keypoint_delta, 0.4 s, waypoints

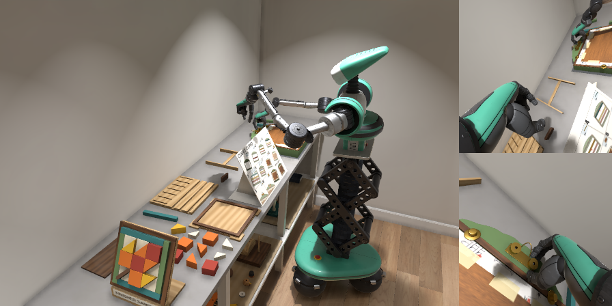R 211 1016 2519, 1 100 0, -95 1 32, 27, tips 14 25 125, 23 68 126, 6 67 125, -10 40 59, -22 40 54. L 94 740 1970, 0 100 0, 52 0 -86, 20, tips 15 -22 124, 15 -71 125, 6 -43 74, -10 -41 66, -21 -39 60. Base. Camera 1089, 0 43 90, 100 0 0

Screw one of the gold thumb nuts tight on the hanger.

R500499502487501523505500472t501506500i500497500m500495500r500500507l501499506 L500500500497500505501500497t500500500i500500500m500501499r500500499l500500500 B500500500
